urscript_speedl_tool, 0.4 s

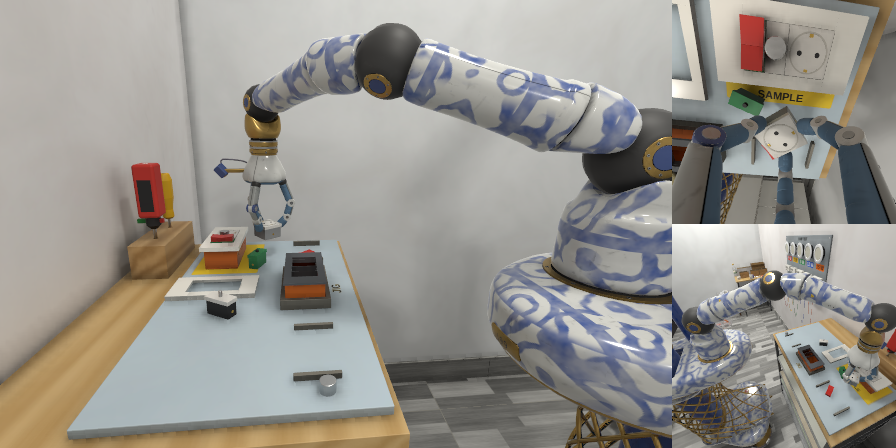R -155 209 766, -1 100 1, 29 -1 96, 42, tips 0 -31 147, 22 12 145, -26 17 147. Base. Camera 302, 0 27 96, 100 -1 0

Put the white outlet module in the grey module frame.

speedl(in_tool([-0.139, -0.127, -0.021, 0.00, 0.00, -1.15]), a=5)
rq_move(205)
set_thumb([0.000, 0.000, 0.000])
set_index([0.000, 0.000, 0.000])
set_middle([0.000, 0.000, 0.000])
set_base([0.000, 0.000, 0.000])
